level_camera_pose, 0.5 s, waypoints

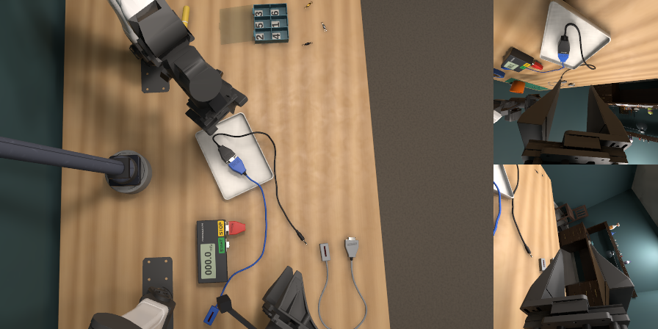R 85 806 -99, 57 7 82, 22 -97 -6, 50. L -57 833 221, 46 77 -45, 72 -2 70, 50. Camera 965, 0 99 14, 100 0 0
R521701225557507582522403494050 L486708305546577455572498570050

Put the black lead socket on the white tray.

L486707307545577455572498570050
